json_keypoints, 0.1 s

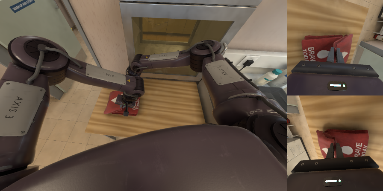R 547 9 141, 11 38 -92, -30 -87 -39, 7. L 424 53 140, 20 37 -91, 32 85 41, 7. Base. Camera 121 -17 740, 50 -13 -86, -26 -97 0
{"right": {"points": [533.9, -36.7, 250.8, 550.8, 20.6, 145.9, 542.6, -2.8, 135.3]}, "left": {"points": [400.5, 9.5, 249.2, 428.2, 64.9, 145.6, 419.7, 41.9, 134.5]}, "base": [0.0, 0.0, 0.000]}

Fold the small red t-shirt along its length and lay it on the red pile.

{"right": {"points": [533.9, -51.8, 241.6, 549.0, 8.3, 138.0, 540.8, -13.8, 127.3]}, "left": {"points": [396.9, 0.6, 241.6, 424.4, 55.1, 137.5, 416.5, 33.8, 127.3]}, "base": [0.2, 0.3, 0.001]}
